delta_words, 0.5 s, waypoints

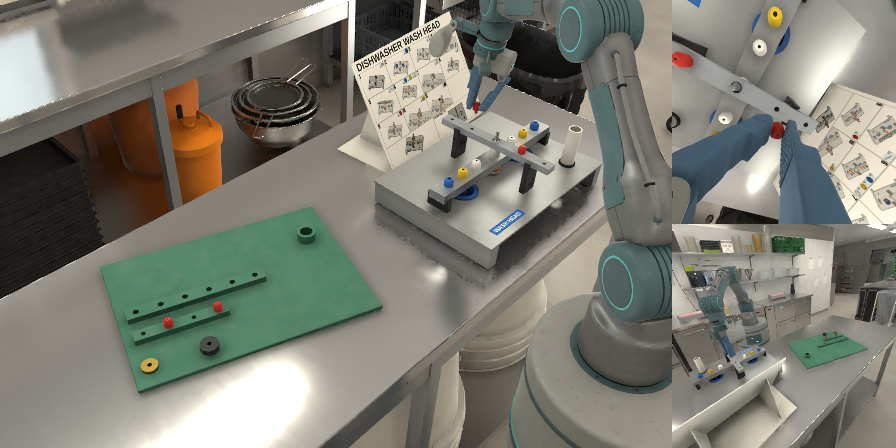R 328 824 1428, -10 99 6, -85 -12 52, 16. Base. Camera 1041, 0 64 77, 100 -1 0

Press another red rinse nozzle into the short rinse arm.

R right 1 down 25 away 1 tipaway 0 close 16 B500499500
